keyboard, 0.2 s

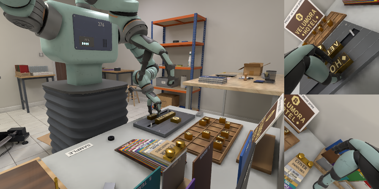R 32 53 414, 0 100 0, 76 0 -65, 81, tips 13 -10 103, 18 89 104, 3 90 105. L 59 272 751, -1 100 -1, -75 0 66, 16, tips 12 -20 104, 12 -59 105, 6 -37 53. Base. Camera 303, 0 22 98, 100 0 0

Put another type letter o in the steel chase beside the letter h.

L> r3 thumb 1 1 0 middle 0 1 4
